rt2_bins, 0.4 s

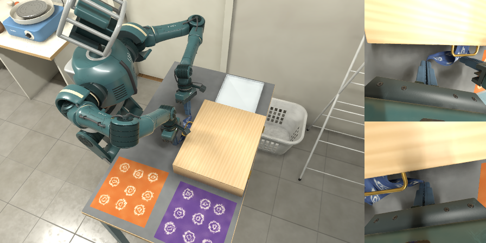R 363 -68 27, 10 1 -100, 6 -100 0, 2. L 364 94 63, 18 -29 -94, -21 -95 25, 2. Base. Camera 708 -680 1091, -27 55 -79, 92 38 -5

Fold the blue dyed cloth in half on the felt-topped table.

0 129 117 141 136 125 161 249 126 130 128 138 129 105 251 128 128 128
